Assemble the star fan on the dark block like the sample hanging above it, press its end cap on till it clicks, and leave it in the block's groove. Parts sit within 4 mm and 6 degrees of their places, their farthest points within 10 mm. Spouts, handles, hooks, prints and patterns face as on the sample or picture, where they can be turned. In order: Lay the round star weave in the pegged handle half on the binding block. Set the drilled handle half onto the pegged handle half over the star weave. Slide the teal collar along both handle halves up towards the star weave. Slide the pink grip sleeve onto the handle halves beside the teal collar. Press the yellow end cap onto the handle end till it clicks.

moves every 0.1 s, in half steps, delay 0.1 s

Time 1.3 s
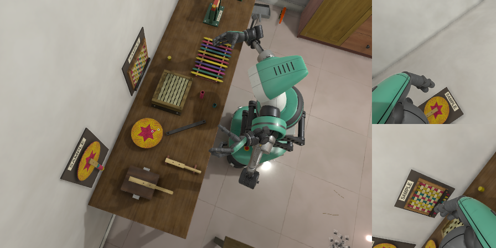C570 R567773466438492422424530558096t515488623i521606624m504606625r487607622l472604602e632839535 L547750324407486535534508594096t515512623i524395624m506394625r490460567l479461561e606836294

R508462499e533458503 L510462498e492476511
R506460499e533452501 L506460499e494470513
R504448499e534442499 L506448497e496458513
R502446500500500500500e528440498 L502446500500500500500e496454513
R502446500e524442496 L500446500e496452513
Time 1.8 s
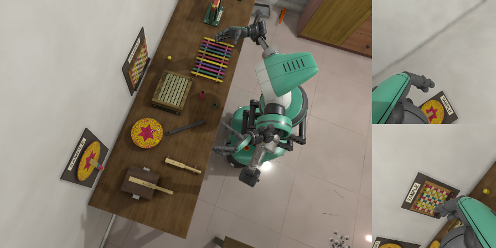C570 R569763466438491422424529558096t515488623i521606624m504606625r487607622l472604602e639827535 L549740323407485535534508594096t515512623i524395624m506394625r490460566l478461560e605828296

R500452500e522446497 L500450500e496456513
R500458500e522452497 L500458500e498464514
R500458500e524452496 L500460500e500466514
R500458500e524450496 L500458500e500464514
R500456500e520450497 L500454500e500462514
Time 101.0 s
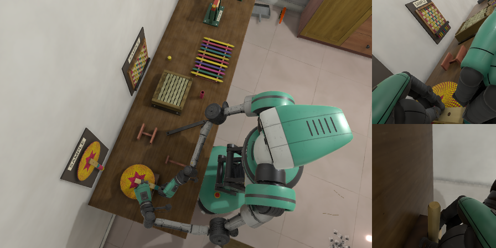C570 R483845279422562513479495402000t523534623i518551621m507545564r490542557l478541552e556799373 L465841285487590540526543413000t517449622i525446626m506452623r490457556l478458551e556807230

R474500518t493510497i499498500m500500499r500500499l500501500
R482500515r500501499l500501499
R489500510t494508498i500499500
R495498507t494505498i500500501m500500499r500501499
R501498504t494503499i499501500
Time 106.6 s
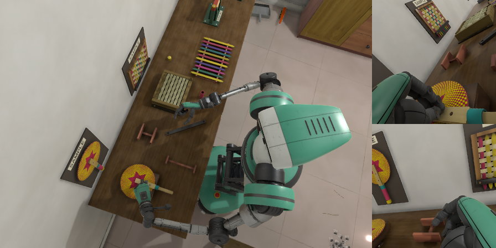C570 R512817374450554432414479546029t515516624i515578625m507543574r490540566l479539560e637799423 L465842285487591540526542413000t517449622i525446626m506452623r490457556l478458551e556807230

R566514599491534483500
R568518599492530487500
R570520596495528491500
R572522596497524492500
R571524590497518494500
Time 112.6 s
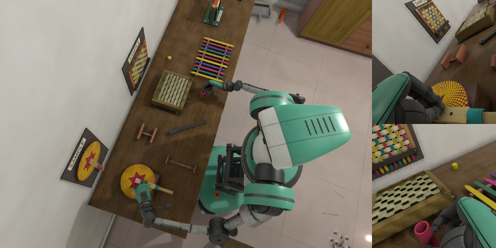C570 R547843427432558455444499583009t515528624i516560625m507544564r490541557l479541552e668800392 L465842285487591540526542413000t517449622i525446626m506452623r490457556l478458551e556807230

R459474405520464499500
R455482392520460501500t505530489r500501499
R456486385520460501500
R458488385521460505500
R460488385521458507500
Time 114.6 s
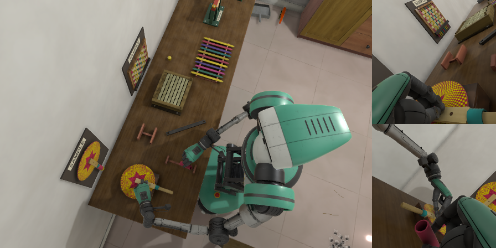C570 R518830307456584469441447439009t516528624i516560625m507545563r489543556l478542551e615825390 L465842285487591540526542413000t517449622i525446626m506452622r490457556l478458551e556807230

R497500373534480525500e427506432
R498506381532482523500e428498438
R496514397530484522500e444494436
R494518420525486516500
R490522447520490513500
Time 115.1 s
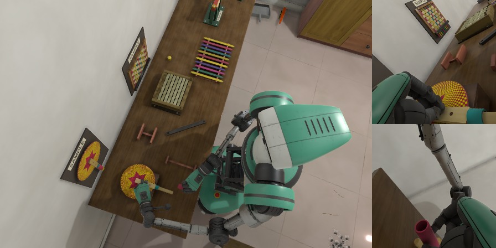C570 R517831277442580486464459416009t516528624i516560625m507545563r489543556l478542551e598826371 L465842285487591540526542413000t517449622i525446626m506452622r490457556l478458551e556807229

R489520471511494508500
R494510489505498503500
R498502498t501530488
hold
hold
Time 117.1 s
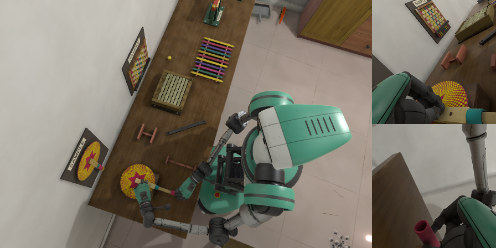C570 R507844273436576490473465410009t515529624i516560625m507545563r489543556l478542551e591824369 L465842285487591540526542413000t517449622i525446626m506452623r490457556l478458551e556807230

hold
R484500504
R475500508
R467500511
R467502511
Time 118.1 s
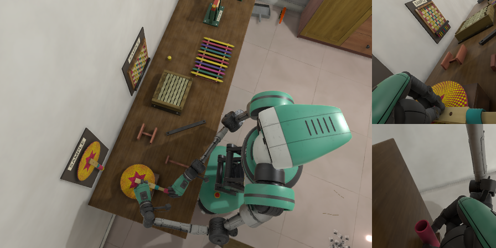C570 R498844276436576489473465410009t516529624i516560625m507545563r489543556l478542551e584821371 L465842285487591540526542413000t517449622i525446626m506452623r490457556l478458551e556807230

R467502511
R469502511
R469502511
R473502510
R479502509
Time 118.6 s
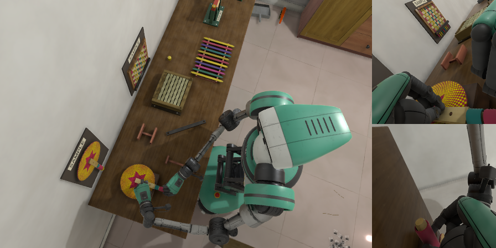C570 R491844278436576489473465410009t516529624i516560625m507545563r489543556l478542551e579819371 L465842285487591540526542413000t517449622i525446626m506452623r490457556l478458551e556807230

R485502506
hold
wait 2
R493504505t500515496i503485495
R496504503t499500500i500499500
R498504502t500499500i500501500 L500514500
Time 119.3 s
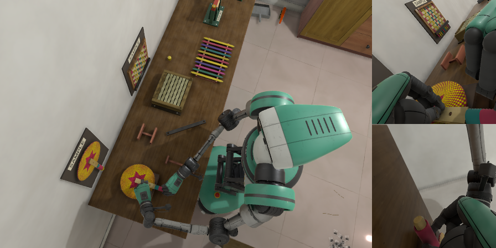C570 R491844278436576489474465410009t517529624i516561625m507545563r489543556l478542551e578818372 L465842285487591540526542413000t517449622i525446626m506452623r490457556l478458551e556807230

R502502500t500498500i499501500
R507488503t500498500i499501500 L498512500
R509470505t500497500i500501500
R511452506t499493500i500509499m500500503r500499502l500499503
R511438506t499490500i500513499m500499504r500498506
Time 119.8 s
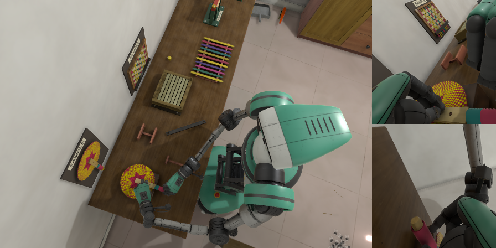C570 R492841279436576490473465410013t517526624i515563626m507545563r489543556l478542551e579819373 L465842285487591540526542413000t517449622i525446626m506452622r490457556l478458551e556807230

R509432505t499493500m500498508r500499505l501498506
R507434505t499496500m500499507l500499503
R505446503m499500506r500500502
R504464501m499501504r500500502l500500502
R500482500
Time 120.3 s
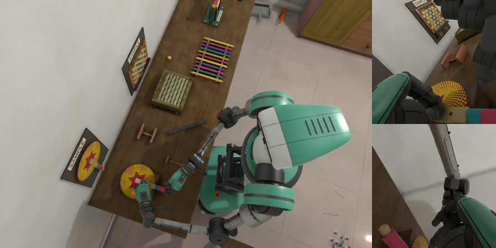C570 R495825280436576490473465410028t516517624i515576625m507543572r490541562l478540556e576817375 L465842285487591540526542413000t517449622i525446626m506452622r490457556l478458551e556807230

R498494500r500500502
Rr500500502l501500502
hold
R498500502500500498500t500498500i500503500
R497490519493502493500r500499501
R494480541484502488500
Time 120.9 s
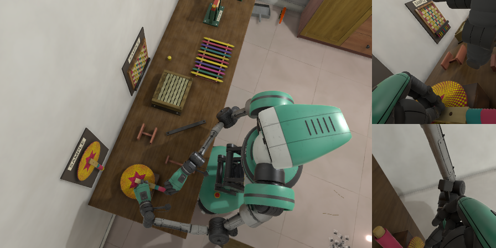C570 R495822281436577490473465410029t515516624i515577625m506544574r490541565l479539559e576817375 L465842285487591540526542413000t517449622i525446626m506452622r490457556l478458551e556807230

R494476566475504484500
R491474586471508480500
R488474603468512477500
R485476614467514473500
R486478620467516473500
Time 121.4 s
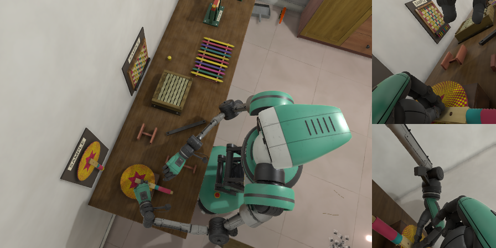C570 R494816298447581475462452421032t515515624i515579625m506544574r490540566l479539559e580816389 L465842285487591540526542413000t517449622i525446626m506452622r490457556l478458551e556807230

R486482622469520470500
R488486621471524470500
R488488619473528470500e541492544
R490490619475532469500e542494536
R490492619477534469500e539492532
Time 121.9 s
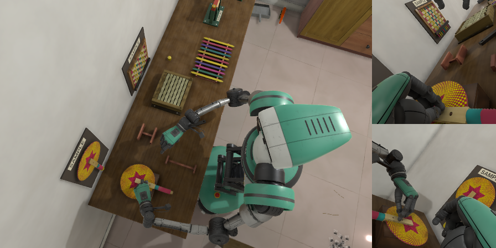C570 R492811327461584461438445443032t515515624i515579625m506544574r490540566l479539559e591813406 L465842285487591540526542413000t517449622i525446626m506452622r490457556l478458551e556807230

R492494621479538471500
R494494620482542472500
R496496620486544474500
R496498618486546476500
R498500618486550478500
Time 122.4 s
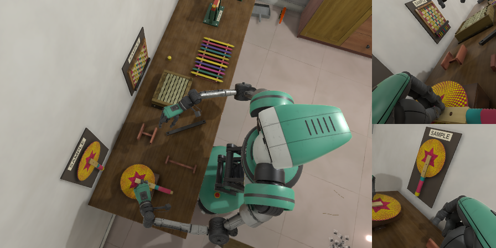C570 R491809362469584456410459484032t515515624i515579625m506544574r490540566l479539559e601811414 L465842285487591540526542413000t517449622i525446626m506452622r490457556l478458551e556807230

R500502619489552481500
R502502619491552483500
R504504619492552485500
R504506619492554489500
R506508618493554491500
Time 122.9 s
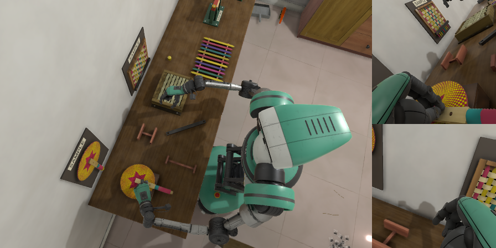C570 R492809393464585461408475530032t515515624i515579625m506544574r490540566l479539559e608810417 L465842285487591540526542413000t517449622i525446626m506452622r490457556l478458551e556807230

R508510618493554493500
R510512618493552495500
R512514618492550499500
R514518617492550499500
R516520615492548501500
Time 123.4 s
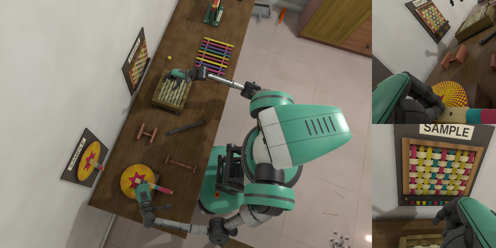C570 R494811425452584473431483570032t515515624i515579625m506544574r490540566l479539559e612811415 L465842285487591540526542413000t517449622i525446626m506452622r490457556l478458551e556807230

R518522615494546503500
R519526612493544505500
R521530612493542505500
R521534612493542505500
R523540610493540507500
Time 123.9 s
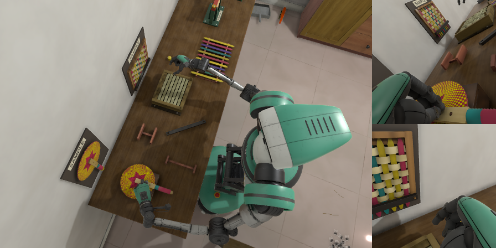C570 R500816455441580488465488593032t515515624i515579625m506544574r490540566l479539559e611814412 L465842285487591540526542413000t517449622i525446626m506452622r490457556l478458551e556807230

R522546606493538509500
R522554604493536509500e481502495
R517564597493536509500e473500494
R510574588493536509500e462500492
R494576566493532509500e451500487
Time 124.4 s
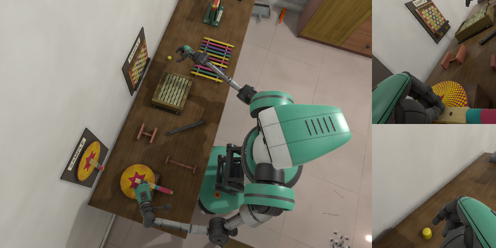C570 R505826482434575501495494600032t515515624i515579625m506544574r490540566l479539559e606814410 L465842285487591540526542413000t517449622i525446626m506452622r490457556l478458551e556807230

R481572545495526507500e445498486
R473556524497518507500
R471542509499512504500
R480524501
R490510498500502500500
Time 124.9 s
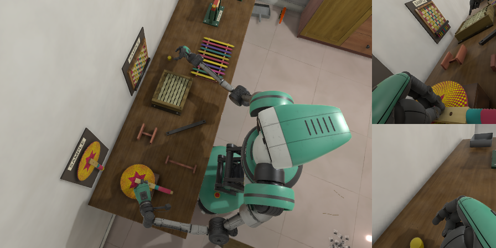C570 R502843496429569513519501598032t515515624i515579625m506544574r490540566l479539559e595813408 L465842285487591540526542413000t517449622i525446626m506452622r490457556l478458551e556807229

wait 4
R498500498
hold
R498500498
hold
hold
hold
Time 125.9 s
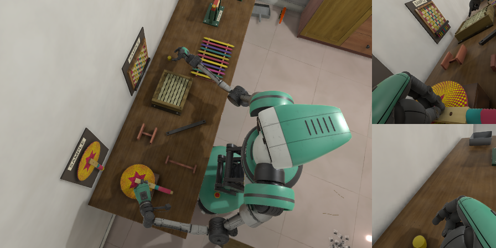C570 R501845496429569514520501598032t515515624i515579625m506544574r490540566l479539559e593813407 L465842285487591540526542413000t517449622i525446626m506452622r490457556l478458551e556807230

R486514502
R477526506
R471530509500502500500
R471528509
R475524506
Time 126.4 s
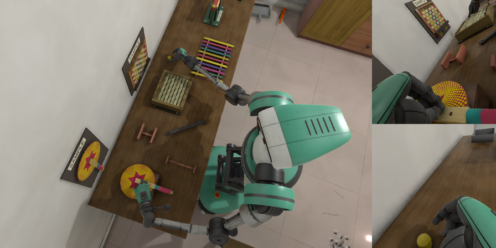C570 R496849497429569514521501598032t515515624i515579625m506544574r490540566l479539559e589811408 L465842285487591540526542413000t517449622i525446626m506452622r490457556l478458551e556807230

R480520503
hold
R496504501
R498500500
hold
Rt500503500i500498500
Rt500505500i500496500
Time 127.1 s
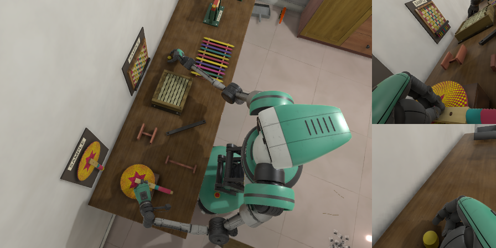C570 R493853498429569514521501598032t515515624i515579625m506544574r490540566l479539559e583808409 L465842285487591540526542413000t517449622i525446626m506452622r490457556l478458551e556807230

hold
Rt500504500i500496500
Rt500504500i500496500
hold
Rt499503500i499497500
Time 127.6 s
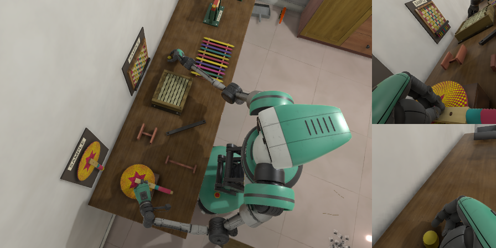C570 R493853498429569514521501598023t516521624i516574625m506544574r490540566l479539559e583808408 L465842285487591540526542413000t517449622i525446626m506452622r490457556l478458551e556807230

Rt499503500i499497500
Rt500503500i500496500
Rt500504500
Rt500504500i500496500
Rt500504500i500496500
Rt500504500
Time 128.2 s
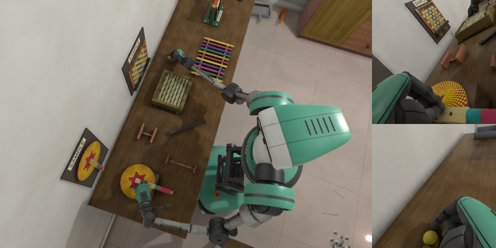C570 R493853498429569514521501598016t515526624i515570625m506543574r490540566l479539559e583808408 L465842285487591540526542413000t517449622i525446626m506452622r490457556l478458551e556807230

Rt500504500i500496500
Rt500504500i500496500
Rt500504499i500495499
Rt501516495i502484495m500500498r500500498l500500498
Rt503526490i504474490m501500497r500500497
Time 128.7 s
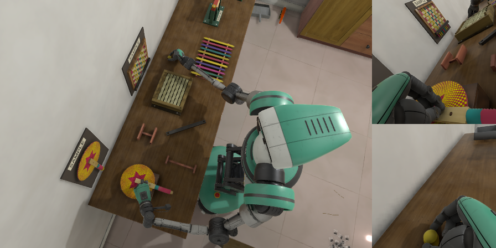C570 R493853498429569514521501598011t515530625i515567626m506543574r490540566l479539559e583808408 L465842285487591540526542413000t517449622i525446626m506452622r490457556l478458551e556807230

Rt503529488i505472488l501500497
Rt503529488i505471488m500500497r500500497
Rm500500497r500500497l501501498
Rm500500497l500500498
Rm500500497r500500497l500500498
R500498500
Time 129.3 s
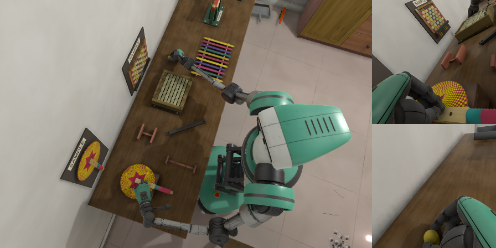C570 R493853498429569514521501598008t515532624i515565625m507544568r490540561l479540555e583808408 L465842285487591540526542413000t517449622i525446626m506452622r490457556l478458551e556807230

R500482498m500500497r500501497l500501498
R497460496502498500500
R496438486510492498500m500500497r500501498l500501498
R497424470518486499500
R499424439526480500500
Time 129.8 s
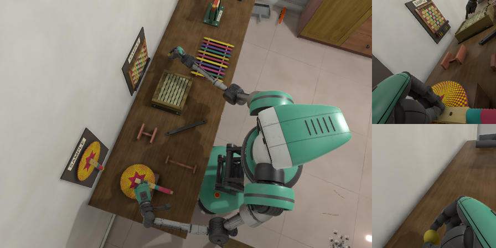C570 R493843496429569515517496598008t515532624i515565625m507544564r490541557l478541552e586809408 L465842285487591540526542413000t517449622i525446626m506452622r490457556l478458551e556807230

R501432413530476499500m500501499r500501499l500501499e569542473
R502446394532476497500e572540467
R503454386532476497500
R504466382532476497500r500501499
R504472382532474499500
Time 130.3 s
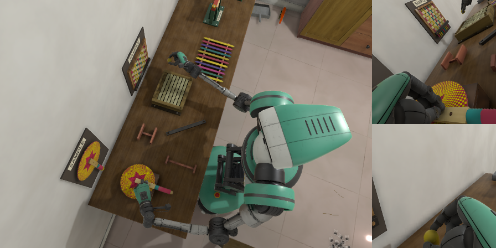C570 R494827472427566520497469595008t515532624i515565625m507545563r490542556l478542551e602820400 L465842285487591540526542413000t517449622i525446626m506452622r490457556l478458551e556807230

R506478380532472497500e564520466
R507482377534472497500e564514470
R507488377536472496500e560510468
R507490377536470496500
R507492377536470494500
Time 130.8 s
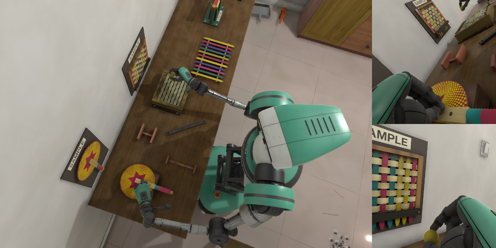C570 R496822444425562522477444580008t515532624i515565625m507545563r490543556l478542551e618825390 L465842285487591540526542413000t517449622i525446626m506452622r490457556l478458551e556807230

R507494377538468494500
R508496379539468492500e549494488
R510498379539468492500e546490499
R510500379539466492500
R510502379537466492500
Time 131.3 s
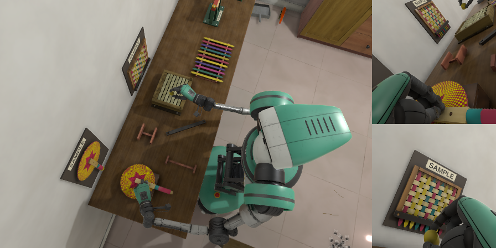C570 R500819409422559522453423544008t515532624i515565625m507545563r490543556l478542551e631824385 L465842285487591540526542413000t517449622i525446626m506452622r490457556l478458551e556807230

R510504379537466492500
R512504379537464490500e518484536
R512506379537464490500e504482554
R512506381537466490500
R510508381535466491500
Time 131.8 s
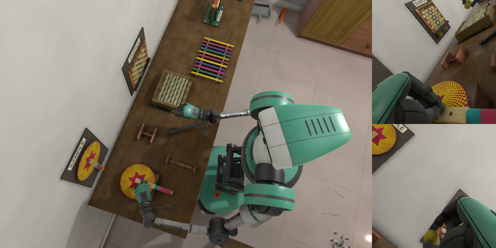C570 R503820377421559518440420500008t515532624i515565625m507545563r490543556l478542551e637821391 L465842285487591540526542413000t517449622i525446626m506452622r490457556l478458551e556807230

R510508381535466489500
R510510381533466489500t501529488
R510510383531468489500
R510512383529468491500
R510514381527470492500e430506507
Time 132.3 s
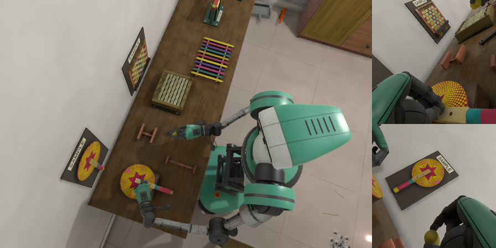C570 R506821346422561513440431459008t514532624i515565625m507545563r490543556l478542551e627820400 L465842285487591540526542413000t517449622i525446626m506452622r490457556l478458551e556807230

R510516381525470490500
R510514381523472490500
R510516383521472493500t505529488
R510518381519474493500
R508520381519474493500
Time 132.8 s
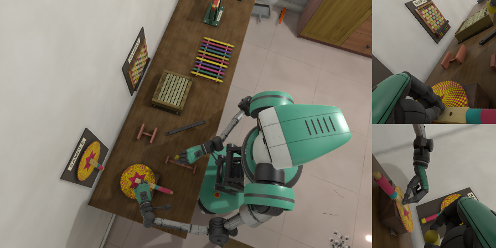C570 R510825314423563507450447432008t513532624i515565625m507545563r490543556l478542551e610823396 L465842285487591540526542413000t517449622i525446626m506452622r490457556l478458551e556807230

R508520381517476493500
R509520385515478494500e438502441
R507522390513478494500
R505522402512480496500
R501522415510482496500
